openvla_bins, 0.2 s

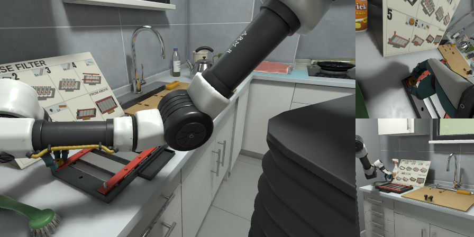R -314 110 519, 2 91 42, -13 -42 90, 26, tips 15 27 124, 24 67 125, 7 67 126, -10 43 56, -22 42 51. Base. Camera 359, -2 -90 -43

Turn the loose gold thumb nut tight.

128 128 129 126 53 91 72 128 127 128 128 128 128 128 128 127 128 127 133 128 126 132 128 128 128
